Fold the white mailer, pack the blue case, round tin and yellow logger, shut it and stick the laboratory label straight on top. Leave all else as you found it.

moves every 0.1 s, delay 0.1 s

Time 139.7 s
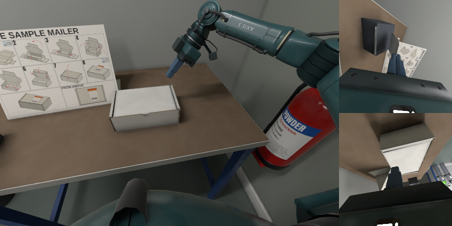C545 R500567368444582490518500402000e583531321 L357558291477547585483412544000e388544173 E489545

L538496538500502500500
L539496539500502500500e474498533
L539495538500502500500e473499539
Re501500499 L539495538501502500500
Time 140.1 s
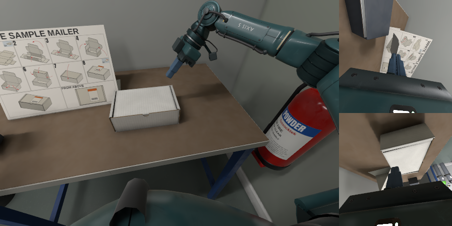C545 R500567368444582490518500402000e583531321 L371557305479547586485412545000e380543182 E489545

L540497538500502499500
L540495537500502499500
L541498535500502500500
L543499533500503500500
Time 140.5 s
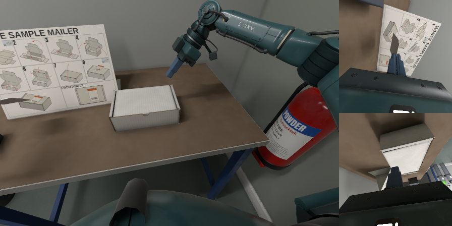C545 R500567368444582490518500402000e583531321 L390555323482547586486412545000e368537208 E489545

L546500530
L547502527500502500500
L549504523500502500500e502488558
L550505521501502500500e506487557
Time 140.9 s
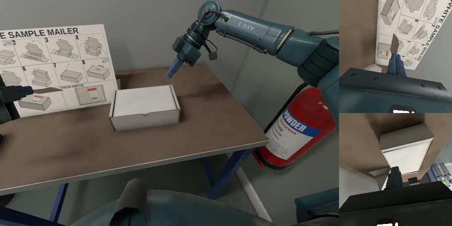C545 R500567368444582490518500402000e583531321 L409556334485547587487412546000e367533232 E489545

L550505519501502500500e511491558
L551506519500502499500e515495558
L551505517500502499500e521493557
L552505515500503500500
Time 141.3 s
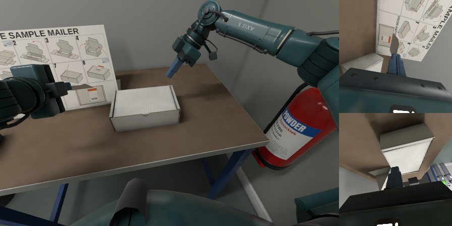C545 R500567368444582490518500402000e583531321 L430558342487547588488412545000e373530256 E489545

L553502513
L554501510499502500500
L555500507500502500500
L554499505500503500500e539494541
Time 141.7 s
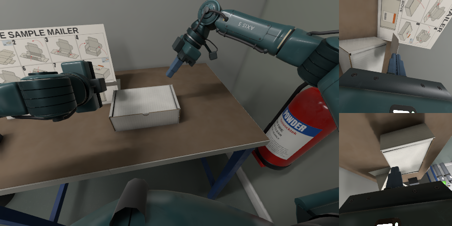C545 R500566368444582490518500402000e583531321 L450558347489547588490412546000e383528273 E489545

L554497503
L554497502500502500500
L551503502500502500500
L543508502500502500500
